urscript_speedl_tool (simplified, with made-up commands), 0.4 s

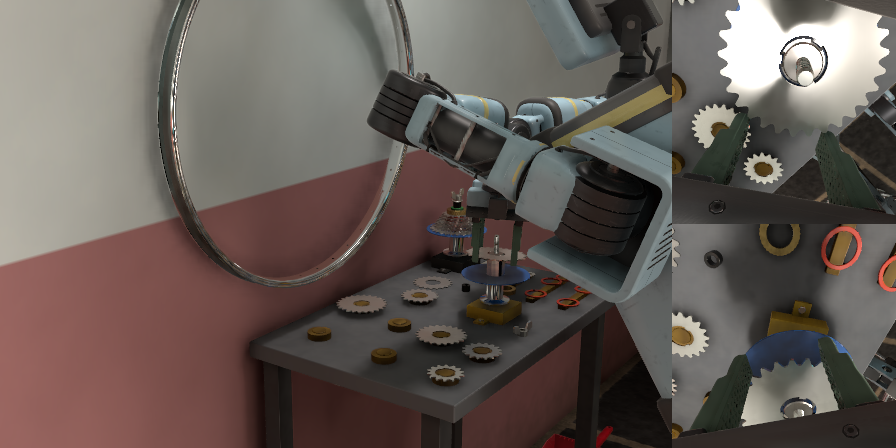R 305 496 1667, -7 99 -16, 97 4 -23, 57. L 279 486 1554, -6 100 -6, 97 4 -23, 57. Base. Camera 620, 0 26 97, 100 1 0

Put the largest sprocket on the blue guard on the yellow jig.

right: speedl(in_tool([-0.007, -0.003, 0.008, 0.00, 0.00, 0.00]), a=5)
right: rq_move(126)
left: speedl(in_tool([-0.008, -0.003, 0.006, 0.00, 0.00, 0.00]), a=5)
left: rq_move(126)
set_base([0.000, 0.000, 0.000])
